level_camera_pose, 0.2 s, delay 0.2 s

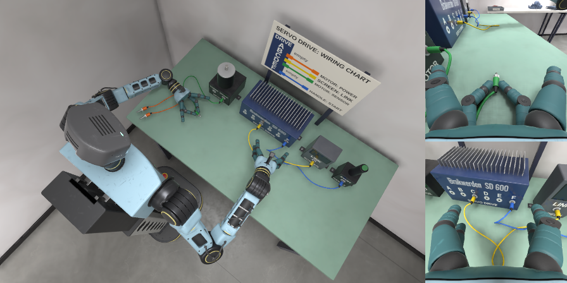R 242 1043 297, 37 53 76, 90 0 -44, 112, tips 19 -66 131, 19 66 131, -19 66 131, -19 -66 131. L -85 1159 541, 67 31 -68, -71 0 -70, 112, tips 19 86 120, 19 -86 120, -19 -12 134, -19 11 133. Base. Camera 1187, 0 95 31, 100 0 0
R560761324537553576590500456112t500500500i500500500m500500500r500500500 L479790385567531432429500430112t500500500i500500500m500500500r500500500 B500500500

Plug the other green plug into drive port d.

L479779385t500499501m500516494r500485494
